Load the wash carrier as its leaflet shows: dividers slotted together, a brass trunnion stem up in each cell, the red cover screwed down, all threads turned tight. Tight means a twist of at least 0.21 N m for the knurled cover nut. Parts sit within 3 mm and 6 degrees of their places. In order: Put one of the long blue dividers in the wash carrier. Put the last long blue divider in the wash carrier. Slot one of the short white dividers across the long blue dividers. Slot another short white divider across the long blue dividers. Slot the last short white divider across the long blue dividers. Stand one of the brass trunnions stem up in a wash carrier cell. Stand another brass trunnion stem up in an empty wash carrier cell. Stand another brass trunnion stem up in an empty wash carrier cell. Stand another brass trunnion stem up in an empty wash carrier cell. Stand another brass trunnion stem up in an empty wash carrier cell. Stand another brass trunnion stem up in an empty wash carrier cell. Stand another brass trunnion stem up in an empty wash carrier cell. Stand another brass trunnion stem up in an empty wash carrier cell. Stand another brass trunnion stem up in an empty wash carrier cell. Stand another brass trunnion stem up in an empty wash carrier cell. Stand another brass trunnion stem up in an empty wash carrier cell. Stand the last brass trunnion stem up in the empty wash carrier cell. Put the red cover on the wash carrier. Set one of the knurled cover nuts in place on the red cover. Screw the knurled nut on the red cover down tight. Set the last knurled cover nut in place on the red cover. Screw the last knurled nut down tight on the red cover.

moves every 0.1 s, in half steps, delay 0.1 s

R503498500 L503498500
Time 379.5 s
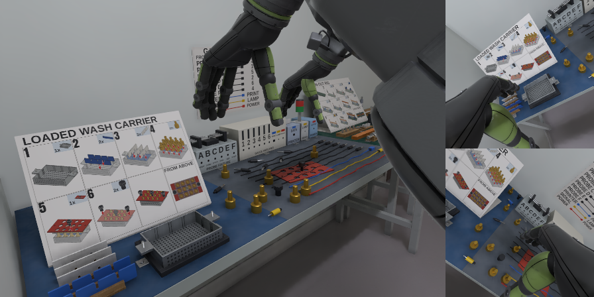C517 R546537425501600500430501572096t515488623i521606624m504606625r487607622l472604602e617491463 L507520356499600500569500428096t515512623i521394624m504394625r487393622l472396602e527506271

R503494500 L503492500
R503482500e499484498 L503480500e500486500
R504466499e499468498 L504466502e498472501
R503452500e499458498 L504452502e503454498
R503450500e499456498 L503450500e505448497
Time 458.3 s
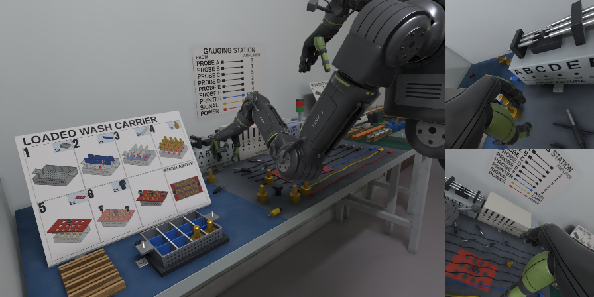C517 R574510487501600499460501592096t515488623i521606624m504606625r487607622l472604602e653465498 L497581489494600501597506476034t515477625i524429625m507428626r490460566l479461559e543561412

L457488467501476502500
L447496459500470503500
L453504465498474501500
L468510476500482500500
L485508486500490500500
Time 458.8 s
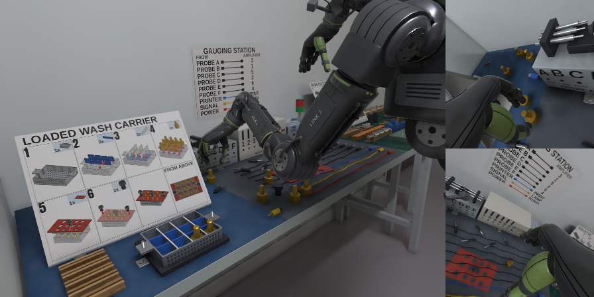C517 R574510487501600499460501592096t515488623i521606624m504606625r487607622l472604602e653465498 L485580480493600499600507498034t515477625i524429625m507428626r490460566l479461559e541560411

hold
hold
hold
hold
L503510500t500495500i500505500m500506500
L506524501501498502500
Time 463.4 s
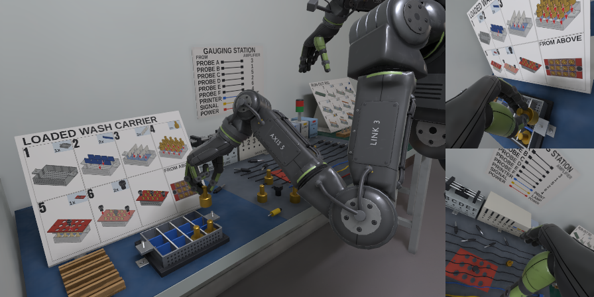C517 R574510487501600499460501592096t515488623i521606624m504606625r487607622l472604602e653465498 L483572402493600500599507490005t516463623i523443624m506442625r490457556l478458551e554561346

L461498413501502502500
L464504420501502502500
L472512439498502501500
L483522463e515490480
L493522480
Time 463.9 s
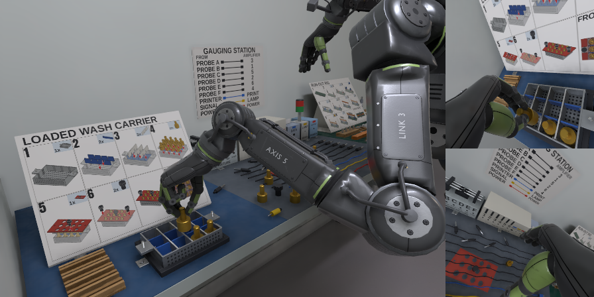C517 R574510487501600499460501592096t515488623i521606624m504606625r487607622l472604602e654465498 L474575384493600501599507488005t516463623i523443624m506442625r490457556l478458551e559556337

L500510493
hold
L503496500
hold
L503500500
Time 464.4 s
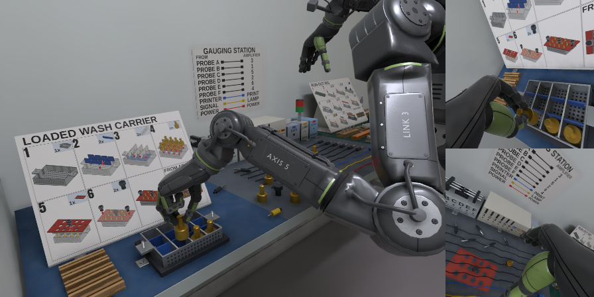C517 R574510487501600499460501592096t515488623i521606624m504606625r487607622l472604602e654465498 L474577383492600500599508488005t516463623i523443624m506442625r490457556l478458551e560556336

L501504502498502501500
L501510502497502502500t499487495m500509496
L501516502
L503522500
L503526500
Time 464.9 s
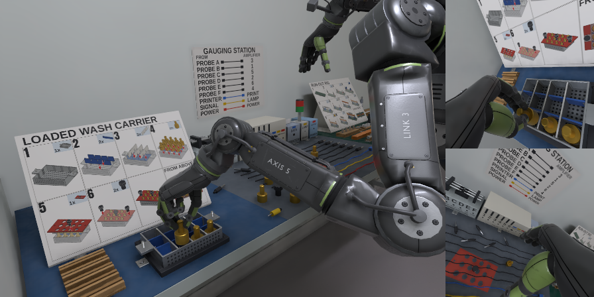C517 R574510487501600499460501592096t515488623i521606624m504606625r487607622l472604602e654465498 L473581383492600499599508487005t515463623i523444624m506442625r490457556l478458551e561557337

L504528499
L502524499
L502516499
L503506500
hold
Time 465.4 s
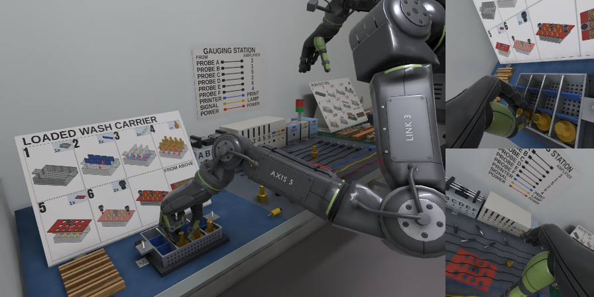C517 R574510487501600499460501592096t515488623i521606624m504606625r487607622l472604602e654465498 L473588383492600499599508487005t515463623i523444624m506442625r490457556l478458551e564558338

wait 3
L502498499
hold
hold
L502500499t500493498i500502499m500505498
Lt500501500i500501500m500501500
L502498499t500502500i500498500m500498500
L502494499t500504500i500496500m500496500
L503478500500502500500t500510500i501488500m500488499r500501502l500501501
L505462507t500513501i500485501m500487500r500504503l501503503
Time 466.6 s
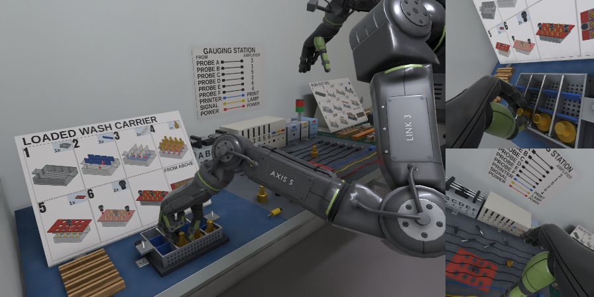C517 R574510487501600499460501592096t515488623i521606624m504606625r487607622l472604602e653465498 L473586383492600499599508487015t515468624i524439624m506437625r490457556l478458551e564558338

L513460532501506502500t500510501i500490501m500491500r500501505l500501504
L521466561501510502500r500501504l500501503
L526480582500512500500r500499505l500500506
L530490594502514499500r500501505
L531494596502514499500r500501504e468514537
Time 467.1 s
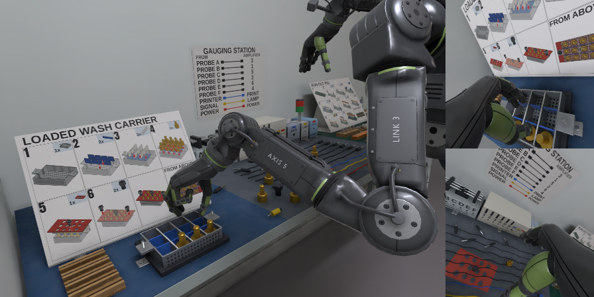C517 R574510487501600499460501592096t515488623i521606624m504606625r487607622l472604602e653465498 L478579398491600500597509479034t515478625i524429625m506428625r490459562l478461557e559559341

L532496595502514499500r500500502
L537498594500514500500r500500501
L540496592500514500500
L545496588502514499500
L551498586502514499500
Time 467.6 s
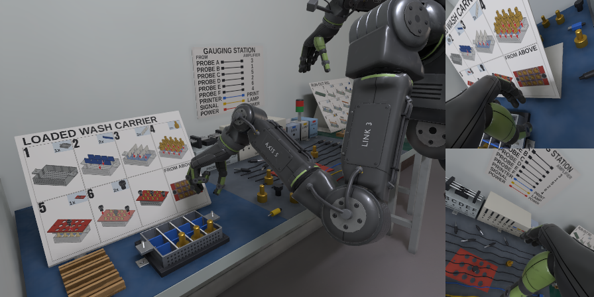C517 R574510487501600499460501592096t515488623i521606624m504606625r487607622l472604602e653465498 L488579426492600501593508465034t515478625i524429625m506428625r490460566l478460559e551565356

L558498582502512499500
L563496578502512499500
L567496575502514499500e502512548
L571498570502514499500e505510545
L576498566502514499500
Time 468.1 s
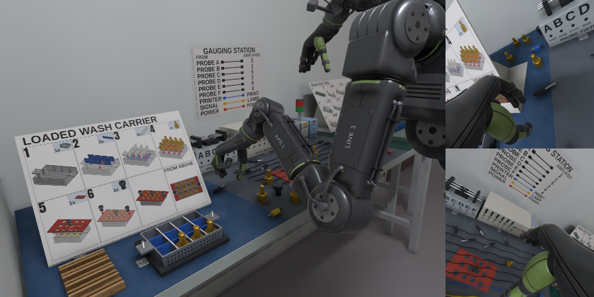C517 R574510487501600499460501592096t515488623i521606624m504606625r487607622l472604602e653465498 L503579446492600502589508455034t515478625i524429625m506428625r490460566l478460559e551568368

L581498563502514499500
L581496560500514500500
L582498557500514500500e518506543
L577498553502514499500e498500536
L568500548502512499500e491498533
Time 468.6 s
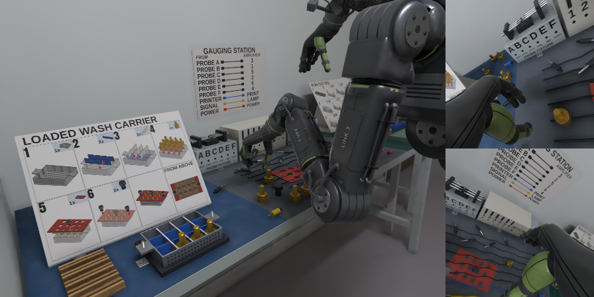C517 R574510487501600499460501592096t515488623i521606624m504606625r487607622l472604602e653465498 L526579465493600504582508443034t515478625i524429625m506428625r490460566l478460559e555571382

L551506535500508497500e501500526
L536510523500506497500
L518506512
hold
L502498499
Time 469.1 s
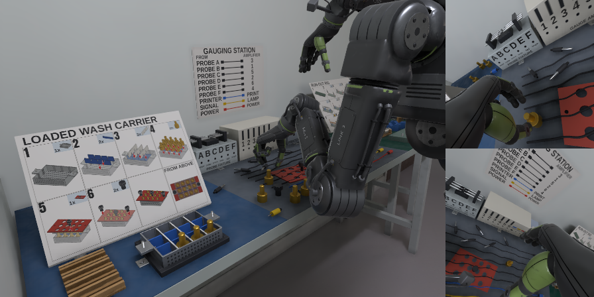C517 R574510487501600499460501592096t515488623i521606624m504606625r487607622l472604602e653465498 L534581471494600504579507439034t515478625i524429625m506428625r490460566l478460559e556571386

hold
L500502497t500494500i500505500m501505500
L499514496498500501500
L498528494i500505500m500505500
L499534496t500496499m500502500
L500528497t501491498i499505499m500504499r500500498l501500498
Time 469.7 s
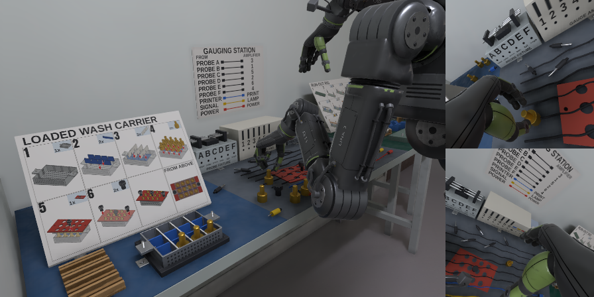C517 R574510487501600499460501592096t515488623i521606624m504606625r487607622l472604602e653465498 L534587470494600503579507439023t515472624i524434625m506433625r490460566l478460559e557571383

L502514499t500501500i500501500m500501500r500500501l501501500
L503504498i500499500r500500501
Lt499505501l500500501
hold
Lt500495500i500505500m500505500
Li500505500
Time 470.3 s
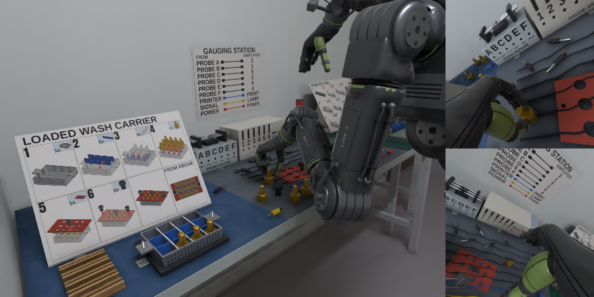C517 R574510487501600499460501592096t515488623i521606624m504606625r487607622l472604602e653465498 L534589470494600504579507439023t515472624i524434625m506435625r490460566l479461559e558571382

Lt500495500i500505500m500505500
Lt500496500i500505500m500500499
Lt500496500i500505500m500499500
Lt500499500i500501500m500501500
Lt500495498i499502499m500505499r500500499l500500499
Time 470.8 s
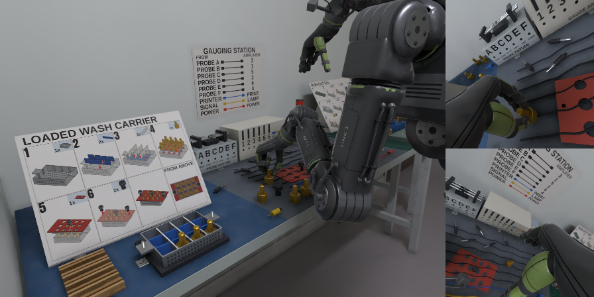C517 R574510487501600499460501592096t515488623i521606624m504606625r487607622l472604602e653465498 L534589470494600504579507439010t515465624i524442626m506438625r490460566l479461559e557571382

Lt501490496i499504498m500507498r500500497l500500497
L502494499t501493497i499503498m500505498l501500497
L502476499500498500500t501493498r500500497
L499454498501496502500t500492498i499503499m499506498r500500497l501499498
L488436489501494502500t500490497i499504499l500500498
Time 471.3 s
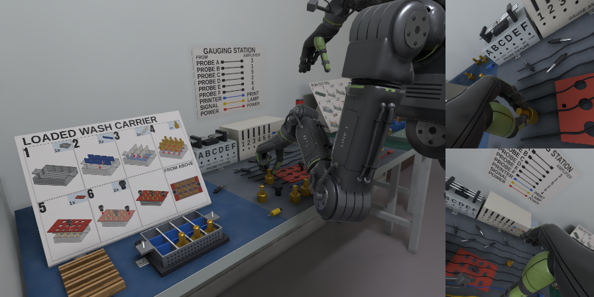C517 R574510487501600499460501592096t515488623i521606624m504606625r487607622l472604602e653465498 L534586470494600503580507440006t516463623i523443624m507440625r490460563l479461556e557571384

L472428478500492500500t500489496m499507497r500500497l500500498
L450442460500490500500t500488495i499505498r500500497l500500498
L430462446500488500500m500507496l500499498e461490479
L420480439500488500500t500488495i499507498m500509496r500499497l500499498
L419492437500488500500l500499498
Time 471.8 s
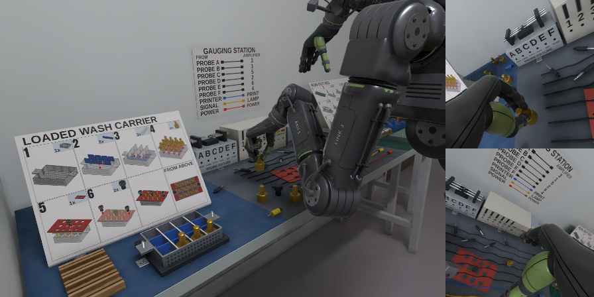C517 R574510487501600499460501592096t515488623i521606624m504606625r487607622l472604602e653465498 L521572460493600504585507448005t516462623i523443624m506441625r491460559l479460553e550569381

L421498436498488501500
L423496437498486501500i499505498r499499499l500499499
L426496433498486501500
L429496427500488500500
L431496424501488502500t499487495r500498499
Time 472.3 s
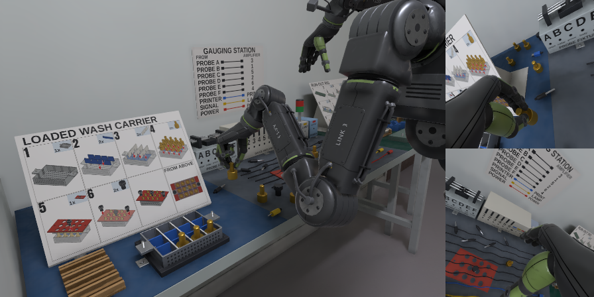C517 R574510487501600499460501592096t515488623i521606624m504606625r487607622l472604602e653465498 L499572442494600502591507458005t516462623i523444624m506441625r490459557l478458551e545566368

L436498420500488503500e495484445
L444498417498488501500e500484444
L449496414500488500500
L454496410501488502500
L457496408498486501500
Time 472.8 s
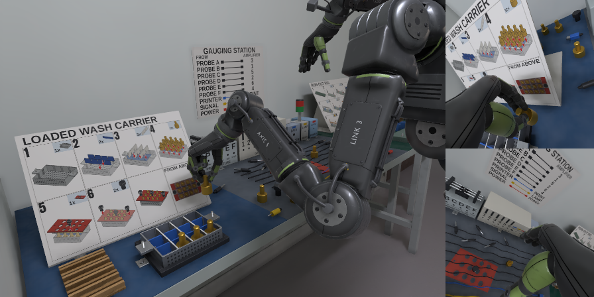C517 R574510487501600499460501592096t515488623i521606624m504606625r487607622l472604602e653465498 L482572419494600502595507469005t515462623i523444624m506441625r490457556l478458551e547562353

L463496406498486501500
L466496404500488503500
L468498403500488500500
L468498403500488500500
L470500409498488501500t499488496
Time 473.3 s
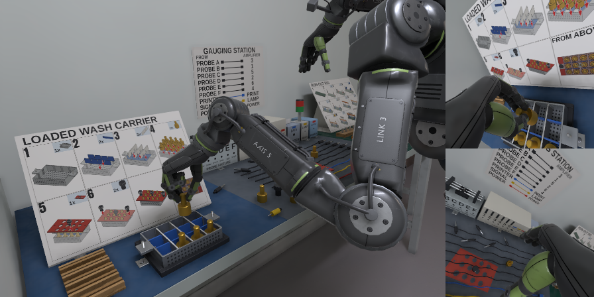C517 R574510487501600499460501592096t515488623i521606624m504606625r487607622l472604602e654465498 L473572396493600502597507479005t515462623i523444624m506441625r490457556l478458551e552559344

L475506420498490501500
L484518443500492500500
L491526467500494500500
L498518487
hold
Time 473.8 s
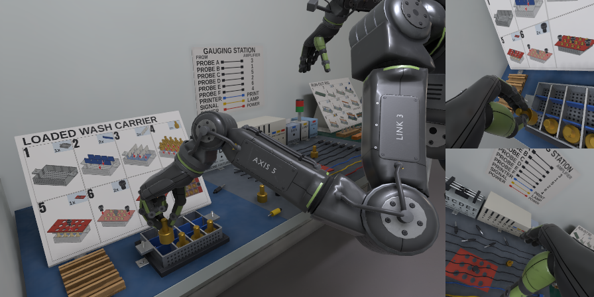C517 R574510487501600499460501592096t515488623i521606624m504606625r487607622l472604602e654465498 L466577377493600501599507487005t515462623i523444624m506441625r490457556l478458551e557558339

hold
hold
hold
L502500503496498505500
L503504505496498508500
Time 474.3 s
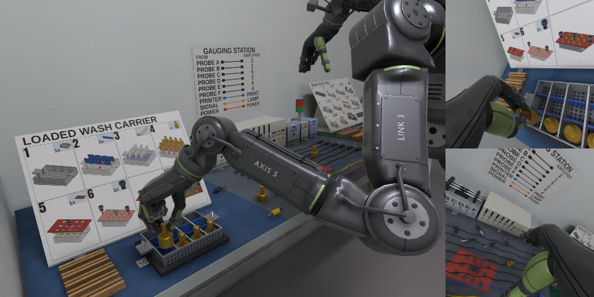C517 R574510487501600499460501592096t515488623i521606624m504606625r487607622l472604602e654465498 L466578377492600500599508488005t515462623i523444624m506441625r490457556l478458551e558558339

L505512504t498487496i500504499m500509496
L504518502500500503500
L502524499
L502526499
L503526500
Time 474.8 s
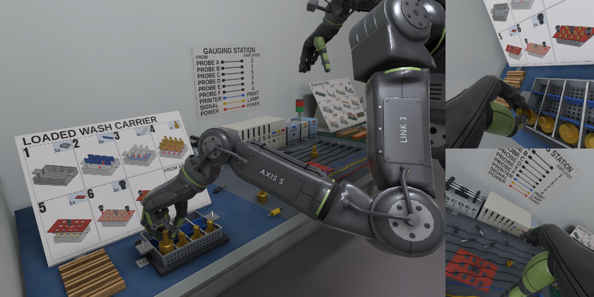C517 R574510487501600499460501592096t515488623i521606624m504606625r487607622l472604602e654465498 L466584378489599499599510488004t514462624i524445624m506441625r490457556l478458551e561560341

L503522500
L503512498
hold
hold
L503496500
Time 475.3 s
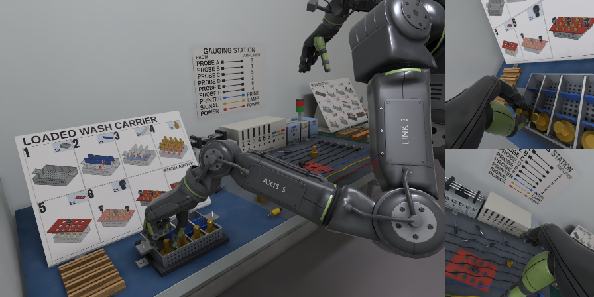C517 R574510487501600499460501592096t515488623i521606624m504606625r487607622l472604602e654465498 L466588377489599499599511488004t514462624i524445624m506441625r490457556l478458551e563560342

L503498500t499490496i499502499m500508496
Lt500497499i500501500m500503499
L502496499t500501500i500499500m500499500
Lt500503500i500497500m500497500
L502494499t500505500i500495500m500495500
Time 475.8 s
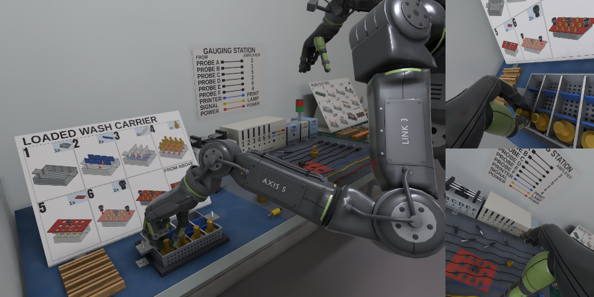C517 R574510487501600499460501592096t515488623i521606624m504606625r487607622l472604602e654465498 L466588378489599499599510488008t514464624i524443625m506439626r490457556l478458551e563560342

L503476500500504500500t500515500i501485500m500487499r500502503l501502502
L507458507500510500500t500513500i500486500r500503504l501503503
L524458530500524500500i500490501m500494500r500501505l500501504
L541468554500540500500t501503500r500501503l500501503
L555480571502550499500r500500502
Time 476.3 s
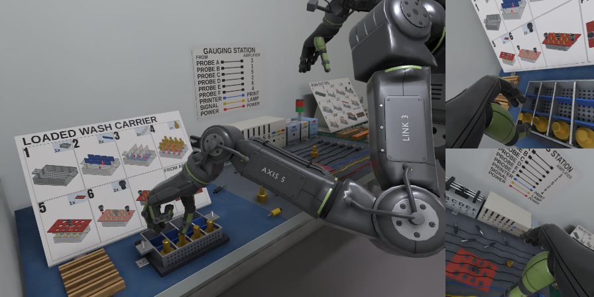C517 R574510487501600499460501592096t515488623i521606624m504606625r487607622l472604602e654465498 L470580382489599500596510475035t514477624i524428625m506427625r490459560l478460555e561558339

L559490581502554499500i500501500r500500502l500500502
L562496584502556499500r500500502l500500502
L563498583500556497500r500500502
L566498580500556497500r500500502l501500502
L571498577502556499500r500500502
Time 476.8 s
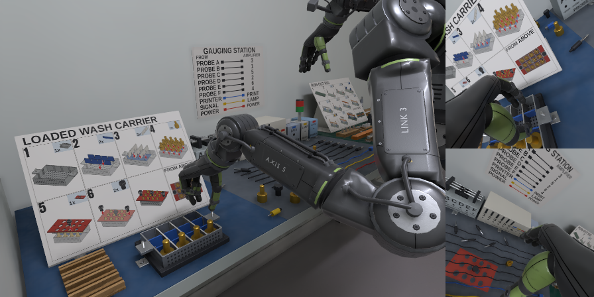C517 R574510487501600499460501592096t515488623i521606624m504606625r487607622l472604602e653465498 L486579405492600505571509430035t515478624i524429626m506428625r490459563l478461557e559553333

L577498571502556499500r500500502l501500502
L584498563502556499500l500500501
L589496557502556499500
L592496550500556497500
L594498544499556498500
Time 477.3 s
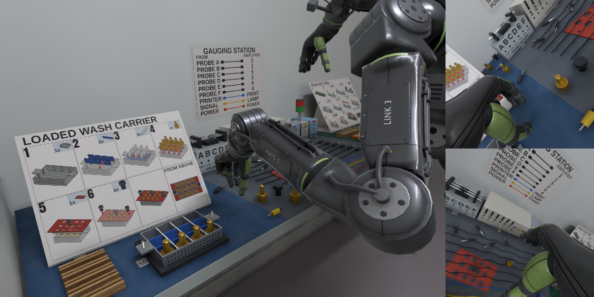C517 R574510487501600499460501592096t515488623i521606624m504606625r487607622l472604602e653465498 L510579424497600508521508403035t515478624i524429626m506428625r490459566l479461559e549548331

L598498539500556500500
L600498535502558499500
L600498530500556497500
L594498526499552498500
L589498525499548498500
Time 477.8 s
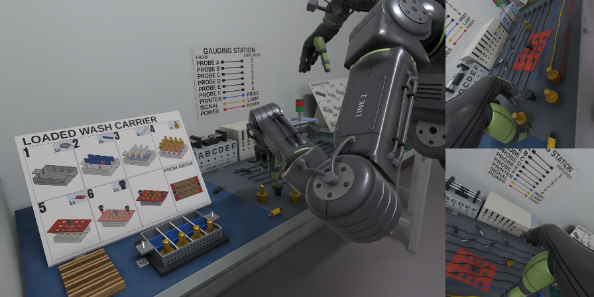C517 R574510487501600499460501592096t515488623i521606624m504606625r487607622l472604602e653465498 L534579433501600508474507404035t515478624i524429626m506428625r490459566l479461559e540545333

L567504519502536499500
L542510512502524499500
L522508507500512500500
L508502501
hold
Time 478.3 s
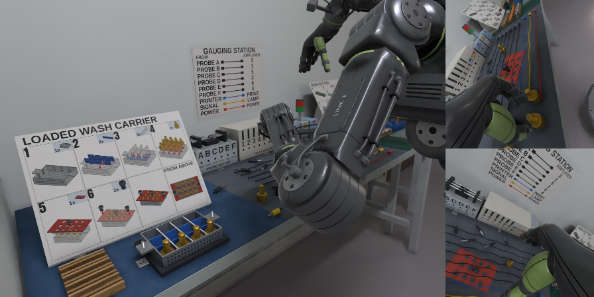C517 R574510487501600499460501592096t515488623i521606624m504606625r487607622l472604602e653465498 L547581437502600507451507413035t515478624i524429626m506428625r490459566l479461559e532546340

hold
L499514496499500498500t500496500i500505500m500505500
L499530491e516506491
L501532494m500505500
L500526497t500500501i500501500m501500500
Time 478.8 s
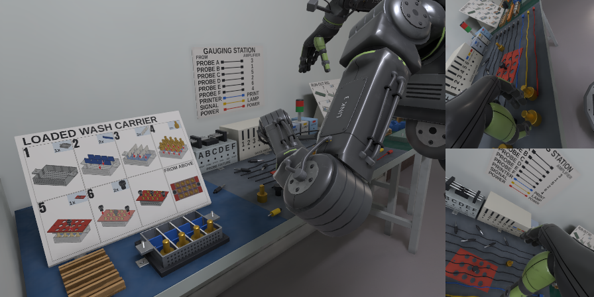C517 R574511487501600499460501592096t515488623i521606624m504606625r487607622l472604602e653465498 L546586436503600506451507413026t515474624i524433626m506433625r490459566l479461559e535547339

L502514499t500494499i499504499m500503499
L502504499t500498500i500501500m500501500
Lt500494498i500504499m500504499
Lt500501500i500498500m500500501
Lt500498500i500504500m500504500
Lt500499501m500504500
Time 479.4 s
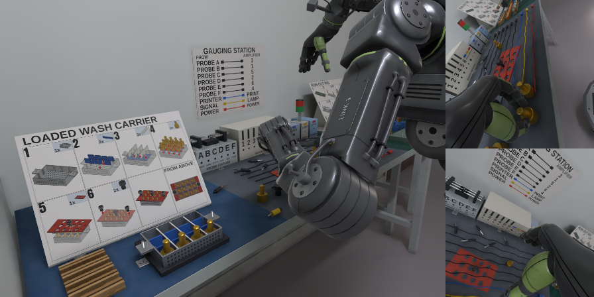C517 R574510487501600499460501592096t515488623i521606624m504606625r487607622l472604602e653465498 L546588436503600506451507413020t515471624i523436625m506435625r490459566l479461559e535547338

Lm500505500
Lt500497501i500505500m500502500
Lt500496500m500499500
Lt499496500i500504500
Li500501500m500501500
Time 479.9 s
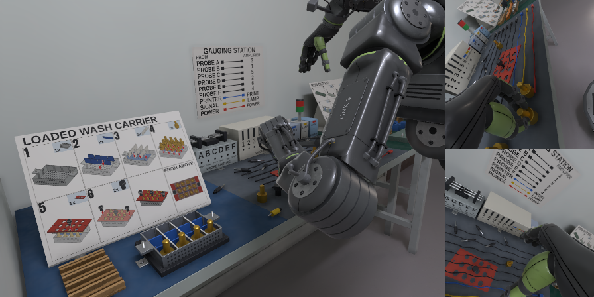C517 R574510487501600499460501592096t515488623i521606624m504606625r487607622l472604602e653465498 L546588436503600506451507413011t515466624i524442626m506438625r490459566l479461559e535547338

Lt500496499i499502499m500504499
Lt501491497i499504498m500507498r500500498l500500498
Lt502488496i499506498m500507497r500500497l501500497
L503494500t501491497i499504499m500505498
L502476499t501491497i499505499m500506498r500500497l501499497
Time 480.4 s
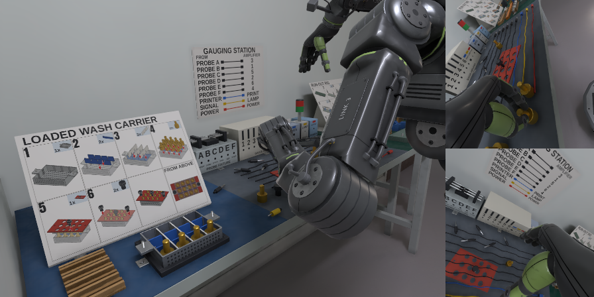C517 R574510487501600499460501592096t515488623i521606624m504606625r487607622l472604602e653465498 L546588436503600506451507413006t515463624i523444625m506440625r490459563l479461557e535547338

L500454497500498500500t501490497r500500497
L486438490500494500500i499506498m499507497l500500498
L469430480500490500500t501488496m499507497r500500497l500500498
L445444468500488500500t501487495i499506497m499508496l500500498e503472469
L426466457500486500500t501486495i499507498r500499497l500499498e518476463
